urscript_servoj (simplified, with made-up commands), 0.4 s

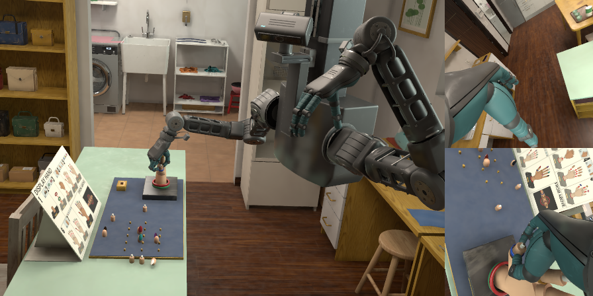R joints -35 44 42 111 56 -77 -31, 325 -599 151, -20 -26 -94, 93 23 -27, 12, tips 18 28 107, 18 64 108, 6 45 65, -10 42 57. L joints 127 80 -63 110 100 -115 32, 338 408 672, 0 0 -100, -100 0 0, 96, tips 15 12 123, 21 -106 124, 4 -106 125, -13 -107 122. Torso joints 419. Base. Camera 980 1189 980, -44 -83 -35, -89 45 7
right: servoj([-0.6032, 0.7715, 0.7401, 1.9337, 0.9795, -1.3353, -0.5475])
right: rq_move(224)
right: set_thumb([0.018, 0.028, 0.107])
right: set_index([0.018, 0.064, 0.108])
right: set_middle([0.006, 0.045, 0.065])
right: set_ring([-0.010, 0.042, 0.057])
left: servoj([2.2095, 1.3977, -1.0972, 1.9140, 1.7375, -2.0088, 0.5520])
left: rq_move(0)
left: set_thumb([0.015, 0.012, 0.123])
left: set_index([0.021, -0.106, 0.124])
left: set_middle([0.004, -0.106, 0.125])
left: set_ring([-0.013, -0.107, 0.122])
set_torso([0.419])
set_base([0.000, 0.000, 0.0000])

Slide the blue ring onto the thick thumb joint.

right: servoj([-0.6037, 0.7682, 0.7363, 1.9239, 0.9776, -1.3259, -0.5560])
right: rq_move(255)
right: set_thumb([0.017, 0.031, 0.105])
right: set_index([0.019, 0.059, 0.106])
right: set_ring([-0.010, 0.041, 0.058])
set_base([0.000, 0.000, -0.0001])
